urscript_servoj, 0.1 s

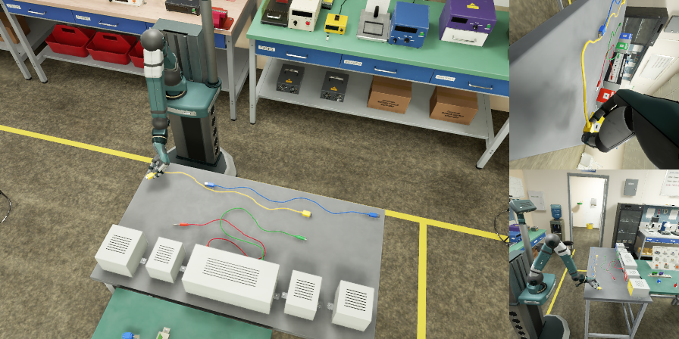R joints -14 21 140 -45 -68, 555 100 914, 73 -39 -56, 47 88 0, 7, tips 15 32 124, 17 63 125, 7 45 63. Torso joints 581. Base. Camera 1489 837 2369, -59 -17 -79, -28 96 0
servoj([-0.2497, 0.3703, 2.4414, -0.7784, -1.1864])
rq_move(236)
set_thumb([0.015, 0.032, 0.124])
set_index([0.017, 0.063, 0.125])
set_middle([0.007, 0.045, 0.063])
set_torso([0.581])
set_base([0.000, 0.000, 0.0000])

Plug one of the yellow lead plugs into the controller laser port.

servoj([-0.2493, 0.3706, 2.4417, -0.7797, -1.1868])
rq_move(255)
set_thumb([0.018, 0.051, 0.118])
set_index([0.019, 0.043, 0.118])
set_base([0.000, 0.000, -0.0001])
